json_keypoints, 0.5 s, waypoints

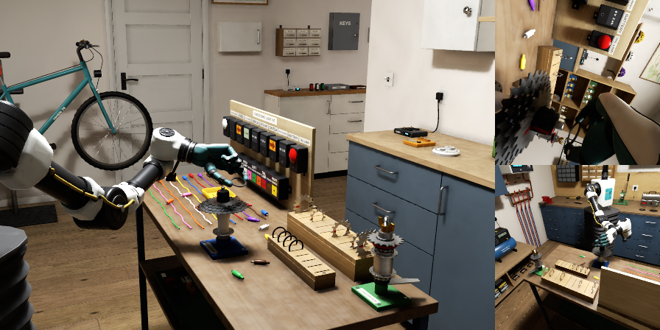R 536 -477 202, -56 -73 -39, 78 -62 5, 24, tips 15 19 124, 15 73 125, 7 44 71, -10 40 63, -21 39 57. Base. Camera -719 -766 581, 95 20 -25, 21 -98 1
{"arm": {"points": [603.7, -389.2, 248.4, 519.2, -463.2, 200.9, 553.7, -490.8, 203.1], "thumb": [15.2, 19.3, 124.0], "index": [14.6, 73.3, 124.9], "middle": [6.5, 43.7, 71.1], "ring": [-9.7, 40.1, 63.1], "little": [-21.0, 39.3, 57.1]}, "base": [0.0, 0.0, 0.000]}

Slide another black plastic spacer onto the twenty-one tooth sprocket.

{"arm": {"points": [620.6, -335.0, 205.0, 539.1, -423.8, 195.1, 563.0, -440.8, 194.9], "thumb": [15.2, 22.4, 123.6], "index": [14.9, 70.1, 124.4], "middle": [6.5, 43.7, 71.0], "ring": [-9.7, 40.2, 62.9], "little": [-20.7, 39.3, 57.1]}, "base": [0.1, -0.1, 0.000]}
